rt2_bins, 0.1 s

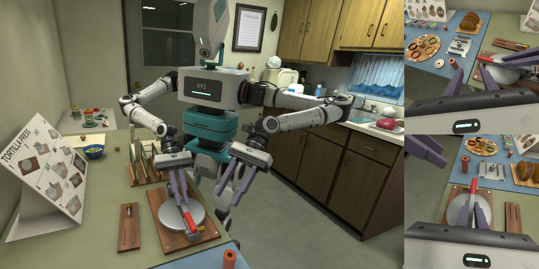R 540 183 924, 42 58 -70, 81 -58 0, 16. L 515 328 993, 70 -14 -70, -19 -98 1, 50. Base. Camera 1016 520 1398, -80 -47 -37, -52 85 5

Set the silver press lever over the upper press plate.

0 128 128 128 128 128 128 191 128 128 128 128 128 128 156 128 128 128
